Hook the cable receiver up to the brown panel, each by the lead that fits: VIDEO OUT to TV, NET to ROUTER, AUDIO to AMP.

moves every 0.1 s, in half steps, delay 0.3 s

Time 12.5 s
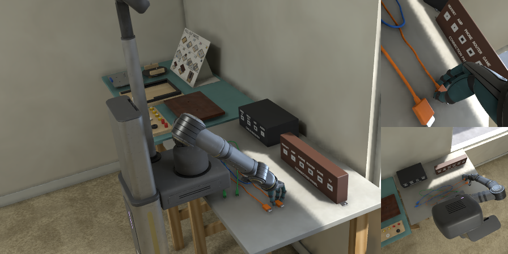C528 R548773590500600500575500567016t512523605i520549606m505554605e477670559

R496412566500466502500t501511497
R494414595500462500500
R489430623500460500500
R488450639500460500500
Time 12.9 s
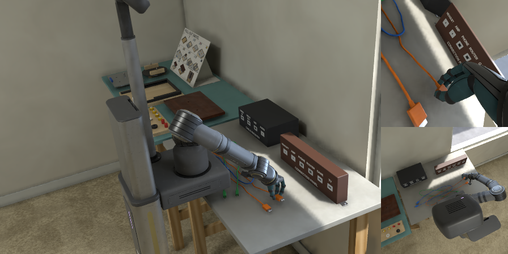C528 R548765592500600500571500571014t513526604i520550605m505554605e474666561

R487470649502460502500
R487484653502460500500
R487494653502460500500
R485498653502460500500
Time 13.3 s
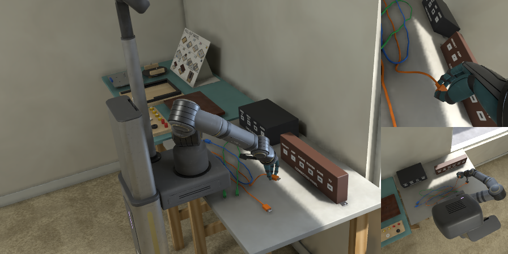C528 R547753609500600499555501584014t512526604i520549605m506554605e476660566

R481500653500460500500
R479500654500460500500
R473502652500460500500
R471502652502460500500
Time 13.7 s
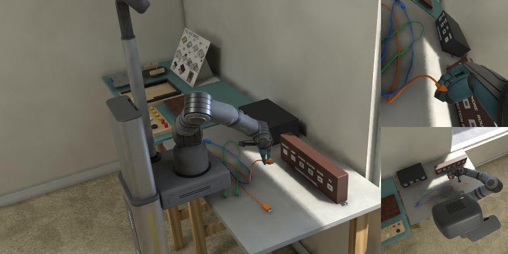C528 R545752633500600499535501594013t512526604i520549605m506554605e488657571

R467502650502460500500
R463502650502460500500
R457502649502460500500
R453502649502458500500
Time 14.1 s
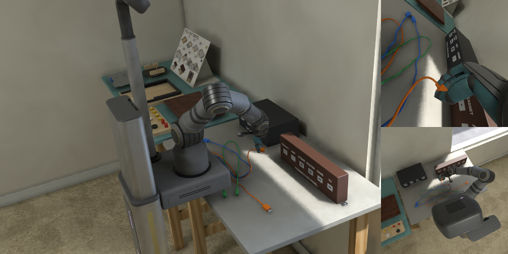C528 R541752657500600499514501599013t512526604i520549605m506554605e504656581

R449502645502458500500
R447502645500460500500
R444502644500460500500
R447506645500460500500
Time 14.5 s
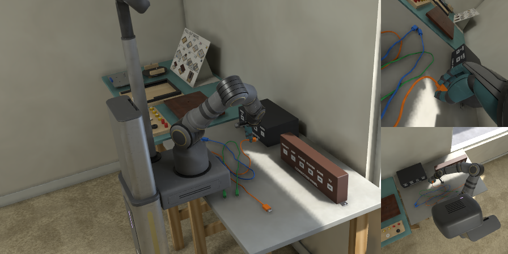C528 R535752680500600499492501600013t512526604i520549605m506554605e517658597

R455512647502460500500
R464520642502460500500
R483526621502460500500
R499530592502462500500
